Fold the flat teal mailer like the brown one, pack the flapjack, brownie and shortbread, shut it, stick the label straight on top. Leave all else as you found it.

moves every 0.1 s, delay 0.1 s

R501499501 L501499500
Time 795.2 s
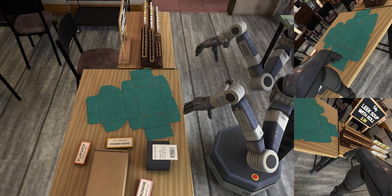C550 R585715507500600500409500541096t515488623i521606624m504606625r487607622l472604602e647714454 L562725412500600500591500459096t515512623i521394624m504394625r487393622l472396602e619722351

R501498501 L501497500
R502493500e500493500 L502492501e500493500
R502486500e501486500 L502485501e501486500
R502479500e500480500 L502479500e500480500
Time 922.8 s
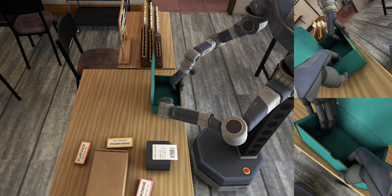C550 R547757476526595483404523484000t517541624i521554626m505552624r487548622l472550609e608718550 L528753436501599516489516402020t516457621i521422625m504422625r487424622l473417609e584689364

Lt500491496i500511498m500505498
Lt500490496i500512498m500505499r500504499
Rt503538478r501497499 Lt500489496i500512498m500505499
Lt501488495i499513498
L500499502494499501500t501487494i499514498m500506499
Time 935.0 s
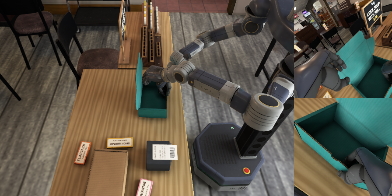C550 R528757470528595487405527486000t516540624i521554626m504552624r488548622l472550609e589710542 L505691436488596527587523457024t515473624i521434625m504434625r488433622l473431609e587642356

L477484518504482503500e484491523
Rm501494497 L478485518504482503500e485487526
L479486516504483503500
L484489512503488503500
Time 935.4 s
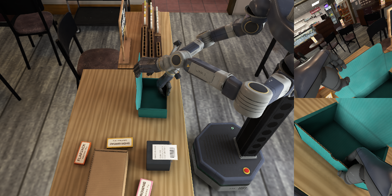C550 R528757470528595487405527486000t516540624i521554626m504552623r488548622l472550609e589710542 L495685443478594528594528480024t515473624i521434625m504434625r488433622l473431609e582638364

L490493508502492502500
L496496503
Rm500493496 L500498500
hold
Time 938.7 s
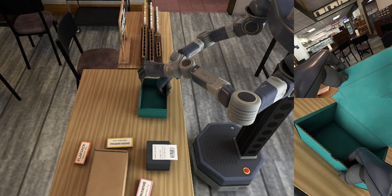C550 R528757471528595487405526486000t517541624i521554626m504552623r488548622l472550609e589710542 L496694447447580529582557494000t516463624i522449626m505449624r488451622l472450609e580655361

R501500500 L507515500501499517500
L504520500501499516500t500484494r500504498l503502499
L501526500502500515500t501485494i498512495r500504498l502502499
L499532501502500513500t500490497i498510497m500504499r501504498l501501500
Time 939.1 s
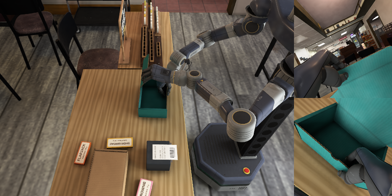C550 R528756471528595487405526486000t517541624i521554626m504552623r488548622l472550609e589710542 L498696446430565530567574495000t517459623i522447626m505447625r487448623l471450609e582670359

L497535501501499509500t500497499i499504499m500502499r501503499e509543508
L497532501501500506500t501500500i501499500m500501499r501502499l500499500e506529508
L499522501t501499499i501495501m500500499r501501499e504517505
L500514501t501499499i501496500m500501498r501502498l499496500
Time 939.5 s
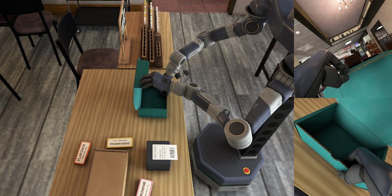C550 R528756471528595487405526486000t517541624i521554626m504552623r488548622l472550609e589710542 L496707446421554531555583496009t515467625i522445627m504441627r486440625l471450609e587689361

Lt501499499i500496500m500501498r501502498l500494500
Lt500503499i499491500m500498498r501495498l500488500
Rt502531484i498477489m500495498r501495498 L501504501t500502499i499496499m500500498l501491500
R501499500t501513495i499491496m500498499r500498499 L506495501500500496500t499511500i499490499m500492498r501496496l501489500
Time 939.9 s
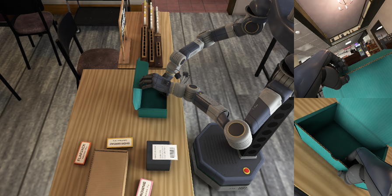C550 R528757471528595487405527486000t516541624i521554626m504552623r488548622l472550609e589710542 L496708447422554531556583496017t516469624i522438626m504436626r487436623l471439609e587690361

R501498500t500499500i500501500m500501500r500501500l500501500 L511485500500500494500t499507500m500492498r500493498l502490500
R501497500t500498500i500502500m500502500r500502500l500502500 L514479499500500493500m500493499r500495499l501492500
R501496500t500497500i500503500m500503500r500503500l500504500 L515477499499500493500m500498500r500497500e496472492
R501495500t500497500i500504500m500504500r500504500l500505500 L516476499499500493500m500501501r500500501e495467493
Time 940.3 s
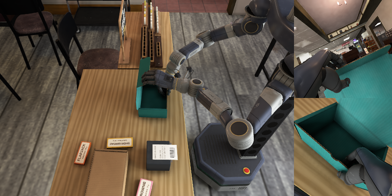C550 R528756471529595487405527486003t516537624i521557626m504554624r488550622l472552609e588710542 L502700446428562531564577496031t515476624i521430626m504428624r488429621l472429609e586681357

R501495500t499489500i500511499m500511501r500514500l500515500 L516476499499500492500m500502501
R501496500t499491500i500509499m500510501r500512500l500512500 L515477499499500491500t500500501
R500496500l500508500 L514478499500500492500
Rm500503501r500506500l501505500 L510486500500500495500e502495497
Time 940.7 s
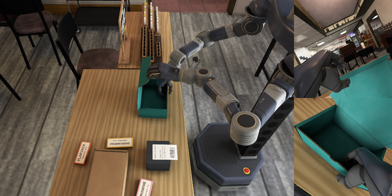C550 R528754470529595487405527486022t515528624i521566625m504565625r488563622l472565609e588709542 L508691446436570530573568495031t515476625i521430626m504430625r488430622l472429609e585667354

R501499501 Le504523499
Le505538503
Ri500499500m500501500 Le507543505
L501499500e508542507
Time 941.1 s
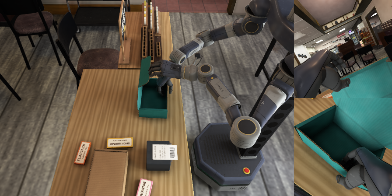C550 R528754471529595487405527486024t516527624i521567625m504566625r488567622l473568609e588709542 L509690446437572530574567495031t515476625i521430626m504430625r488430622l472429609e588680355

Le508539511
Le508538514
Le509537516
Le509536519
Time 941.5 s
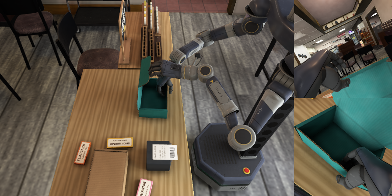C550 R528754471529595487405527486024t515527624i521566625m504567625r488567622l473568609e588709542 L509689446437572530574567495031t515476625i521430626m504430625r488430622l472429609e591697361

Le509533521
R501496500t500492500i500509500m500508500r500508500l500509500 L504501495499500497500t500507500i500493500m500493501r500493500l500493500e509522513
R501489500t500487500i500513500m500513500r500512500l500513500 L511505484497501491500t500515500i500485500m500485501r500487500l500484500
R501485500r500511500l500511500 L516507475495502487500t500518500i500482500m500482500r500486500l500482499
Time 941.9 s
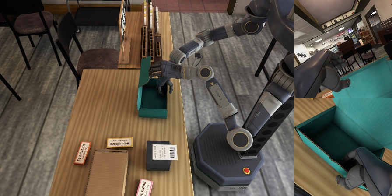C550 R528752471529595487405527486038t515521624i521574625m504574625r487574622l473576609e587708542 L511691443442576529578562494045t515483625i521423626m504423626r488423622l472420610e595705364

R502484499 L518508473494502485500r500487500
R502483499 L516510474494502484500l501496499
R501483500 L511513476494501485500
R501484500 L505516477494500485500
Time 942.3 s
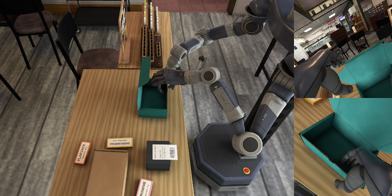C550 R528745471529595487405527486050t515514624i521579625m504579625r487580622l473581609e585706543 L518696431462590523590542487069t515495625i521411626m504411625r487410622l472409608e598698356

R501484500 L500520477495500484500e499484489
R501484500 L497521477495500484500
R501484500e494491502 L496522477494499485500
R502483501e494490502 L497522478494499485500
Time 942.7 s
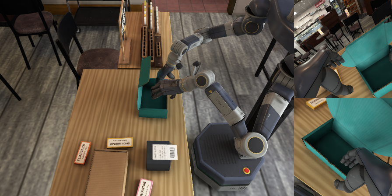C550 R528738470529595487405527486050t515514624i521579625m504579625r487580622l473581609e583703543 L518706420484598515597518485070t515495625i521411626m504411625r487410622l473409608e597692352

R502483501e495492501 L497523478494499485500
R501487500e495494500 L498518483495500488500
R501493500 L499508492
L501501498499500499500
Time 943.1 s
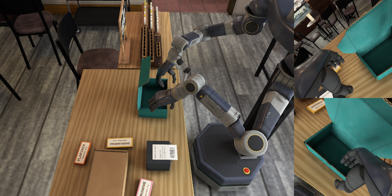C550 R529733470529595487405527486050t515514624i521579625m504579625r487580622l473581609e581701544 L518714413501600509599500485070t515495625i521411626m504411625r487410622l473409608e596689352

hold
L501499501
hold
hold
R500500501 L500500501
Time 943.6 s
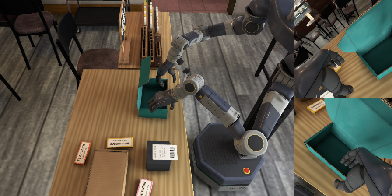C550 R529733470529595487405527486050t515514624i521579625m504579625r487580622l473581609e581701544 L518714413501600508599500485070t515495625i521411626m504411625r487410622l473409608e596689352

R501500501
hold
hold
hold
R503498507t500508500i500493500m500492500r500492500l500492500 L500502497500499500500m500501500r500501500
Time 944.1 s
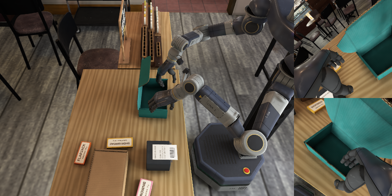C550 R529733471529595487405527486050t515514624i521579625m504579625r487580622l473581609e581701544 L517714413501600508599500485070t515495625i521411626m504411625r487410622l473409608e595689352

R506497516t500513500i500488500m500488500r500488500l500487500 L498506494499498500500t501491500i500504500m500503500
R511495528500499501500t500508500i500492500m500492500r500492500l500493500 L495511489498498500500t501498500i499500500m500501500
R514493538t500510498i500495499m500498499r500495500l500496500 L492515484497497500500t501488500i500506500m500503500
R516492545500499500500t499500500i500497500m500497500r500497500l500498500e526502527 L490519479496496501500t500504500i500499500m500499500
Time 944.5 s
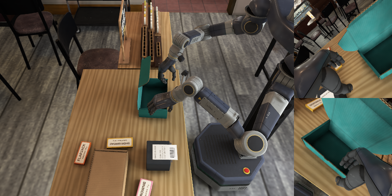C550 R531732477529595487405527485030t516524624i521569625m504569625r487570622l473571609e586702548 L516717410501600507599500487063t515491625i521413626m504413625r488411622l473409608e596690352

R517491547501498500500t499501500e528500527 L487521475496495501500
R517491547t500505500i500497500m500498500e530501524 L484519474497494500500
R517491547t502523493i499488497m500494498e532502522 L481515474497493500500
R517491548500499500500t500501500i500498500m500499500e532501520 L477511475498492501500
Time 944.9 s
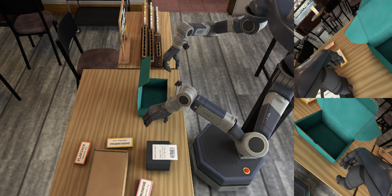C550 R538728498528595489405526484024t515528624i521566625m504567625r487567622l472569609e599703560 L510725399501600502600500494067t515494625i521412626m504412625r488411622l473409608e598692352

R517491548501498500500t500492502i500504501m500501501e532500517 L475508475499491501500
R518491548501498500500e531498515 L474505474499491501500
R517492548e531497513 L473504474500491501500
R517492548501499500500e529497511 L472504474500491500500
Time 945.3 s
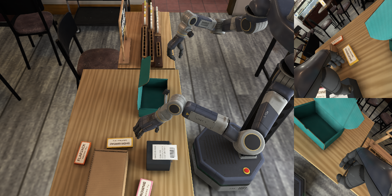C550 R546724522528596490405526482023t515528624i521566625m504566625r487567622l472569609e618704569 L497730386500600500600500509067t515494625i521412626m504412625r488411622l473409608e593690355

R517491547501498500500e526496509 L473504474500491500500
R516491545e524495508 L477503477500491501500
R515492541501499500500e520495506 L481502481499493501500
R512494530e514496505 L486502487499495501500
